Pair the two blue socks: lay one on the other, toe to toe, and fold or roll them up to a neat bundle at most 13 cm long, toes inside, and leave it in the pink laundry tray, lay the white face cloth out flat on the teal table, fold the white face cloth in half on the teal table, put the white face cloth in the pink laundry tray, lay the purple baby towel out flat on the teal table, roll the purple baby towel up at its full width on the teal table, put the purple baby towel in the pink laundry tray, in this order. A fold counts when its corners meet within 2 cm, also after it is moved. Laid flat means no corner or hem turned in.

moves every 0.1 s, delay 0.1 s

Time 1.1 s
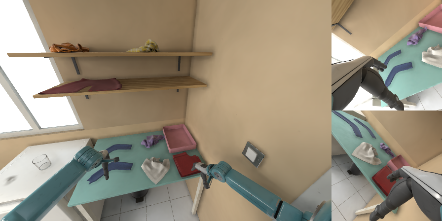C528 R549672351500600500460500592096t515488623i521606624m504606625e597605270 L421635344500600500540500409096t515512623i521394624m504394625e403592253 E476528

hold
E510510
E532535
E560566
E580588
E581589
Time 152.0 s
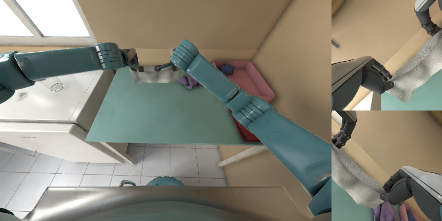C555 R507582372501593536497464593005t514535624i519555626m504555625e566574296 L460582372500593536496536407004t516464624i522444627m505445625e396539294 E500555

R500501500
Ri501484494
hold
Rt503520493 L500501500
Rm500494497 L499501500
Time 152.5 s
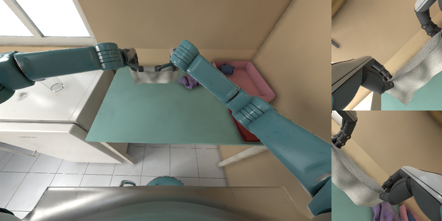C555 R507582372501593537497463593005t515534624i523554626m504555625e566574296 L460582372500593536496536407004t516464624i522444627m505445625e396539294 E500555

L500501500
L500501500
hold
hold
hold
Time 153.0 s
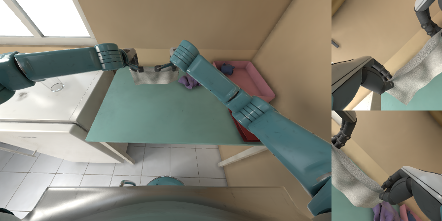C555 R507582372500593537497463593005t516534624i523553626m504555625e566574296 L460583372500593536496536407004t516464624i522444627m505445625e396540294 E500555

hold
hold
hold
hold
hold
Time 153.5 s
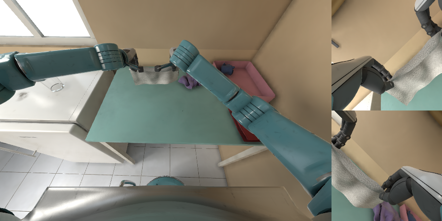C555 R507582372500593537497463593005t516534624i523553626m504555625e566574296 L460583372500593536496536407004t516464624i522444627m505445625e396540294 E500555

hold
hold
hold
hold
hold
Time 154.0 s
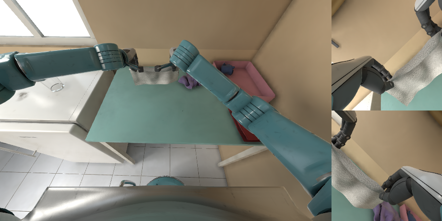C555 R507582372500593537497463593005t516534624i523553626m504555625e566574296 L460583372500593536496536407004t516464624i522444627m505445625e396540294 E500555

hold
hold
hold
hold
B503499494
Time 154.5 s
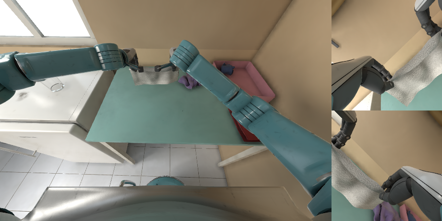C555 R507582372501593537497463593005t516534624i523553626m504555625e566574296 L460583372500593536496536407004t516464624i522444627m505445625e396540294 E500555

B510497481
B517494466
B524491452
B529489441
B532488434
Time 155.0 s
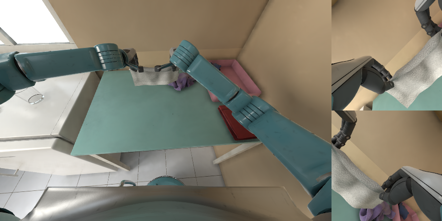C555 R507582372501593537497463593005t515534624i523553626m504555625e564574296 L460583372500593536496536407004t517464624i522443627m505445625e393540290 E500555

B533487431
B533487432
B531488436
B527490444
B522492454
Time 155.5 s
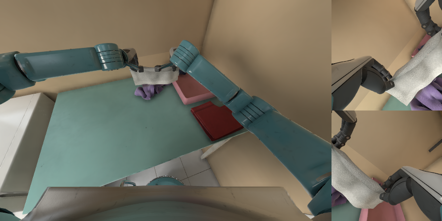C555 R507582372500593536497464593005t514534624i523553626m504555625e564574296 L460583372500593536496536407004t518464624i521443627m505445625e394540291 E500555

B516494468
B508497483
hold
L498499498501501500500
hold
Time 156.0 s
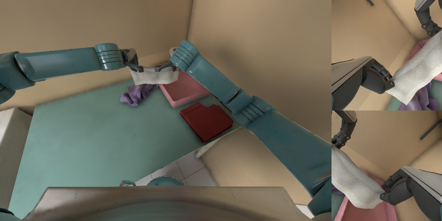C555 R507582372500593537497463593005t513534624i523553626m504555625e566574296 L460582372500593537496537407004t518464624i521443627m505445625e396540294 E500555

hold
L501500501
hold
hold
hold
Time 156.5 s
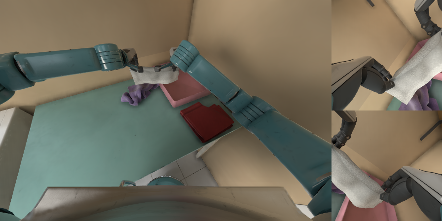C555 R507582372500593537497463593005t513534624i523553626m504555625e566574296 L460583372500593537495537407004t518464624i521443627m505445625e395540294 E500555

hold
hold
hold
hold
hold
